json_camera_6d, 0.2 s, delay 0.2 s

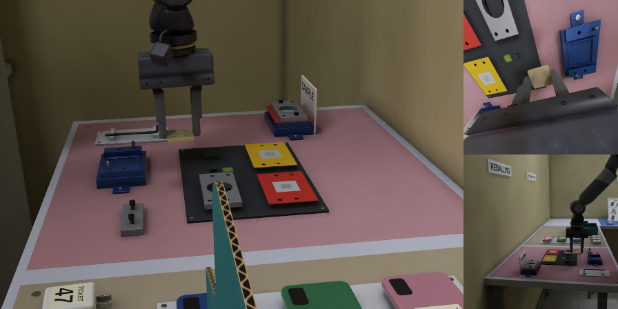R -82 -41 926, 3 93 37, -98 9 -15, 41. Camera 368, -2 -93 -37
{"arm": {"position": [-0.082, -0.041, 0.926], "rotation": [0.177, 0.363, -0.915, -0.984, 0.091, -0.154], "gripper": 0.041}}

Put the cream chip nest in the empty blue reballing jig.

{"arm": {"position": [-0.166, -0.025, 0.901], "rotation": [0.129, 0.372, -0.919, -0.991, 0.070, -0.110], "gripper": 0.037}}
